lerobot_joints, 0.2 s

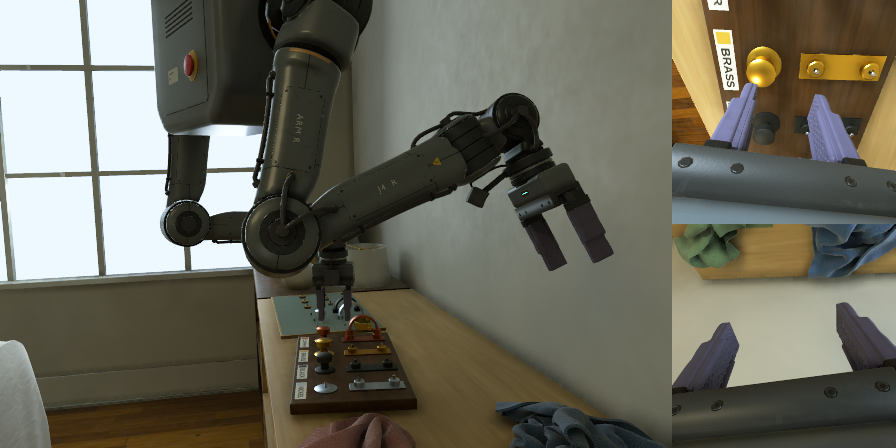R joints -24 5 30 139 -1 -98 0, 284 -480 327, 21 -39 -90, 42 86 -27, 94. L joints -15 -1 -11 105 -64 -93 -58, 282 108 122, -1 -1 -100, 75 -67 0, 50. Torso joints 605. Base. Camera -396 -874 448, 57 81 -9, 82 -58 -3
{"right_j1.pos": -24.1, "right_j2.pos": 4.7, "right_j3.pos": 30.1, "right_j4.pos": 138.6, "right_j5.pos": -0.8, "right_j6.pos": -98.4, "right_j7.pos": 0.5, "right_grip.pos": 100, "left_j1.pos": -14.7, "left_j2.pos": -0.7, "left_j3.pos": -10.9, "left_j4.pos": 105.4, "left_j5.pos": -63.6, "left_j6.pos": -93.4, "left_j7.pos": -57.8, "left_grip.pos": 53, "t1.pos": 605.0, "forward.pos": 0.0, "left.pos": 0.0, "turn_left.pos": 0.0}

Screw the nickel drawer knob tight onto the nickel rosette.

{"right_j1.pos": -24.1, "right_j2.pos": 4.8, "right_j3.pos": 30.2, "right_j4.pos": 138.7, "right_j5.pos": -0.9, "right_j6.pos": -98.5, "right_j7.pos": 0.5, "right_grip.pos": 100, "left_j1.pos": -11.8, "left_j2.pos": -1.9, "left_j3.pos": -4.3, "left_j4.pos": 103.2, "left_j5.pos": -58.8, "left_j6.pos": -92.8, "left_j7.pos": -54.0, "left_grip.pos": 53, "t1.pos": 604.4, "forward.pos": 0.0, "left.pos": 0.1, "turn_left.pos": 0.0}
